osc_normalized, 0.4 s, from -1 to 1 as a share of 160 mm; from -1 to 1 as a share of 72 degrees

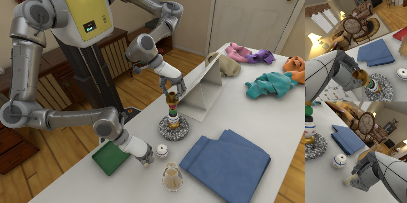R 594 -366 864, 0 0 -100, 99 10 0, 14, tips 16 33 134, 25 62 135, 6 64 135, -11 47 61. L 614 -128 1032, 0 0 -100, -98 -21 0, 25, tips 15 -29 134, 26 -70 136, 7 -71 135, -11 -43 71. Camera 848 -565 1492, -44 56 -70, 85 51 -12

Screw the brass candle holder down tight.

[0.000, -0.001, 0.000, 0.000, 0.000, 0.000, 1.00, 0.000, 0.000, 0.000, 0.000, 0.000, 0.000, 0.000, 0.000, 0.000, 0.000, 0.000, 0.000, 0.000, -0.005, -0.004, 0.001, 0.000, -0.621, 0.86, 0.007, -0.065, -0.017, -0.007, 0.039, -0.011, 0.000, 0.022, -0.012, 0.000, 0.000, -0.019]
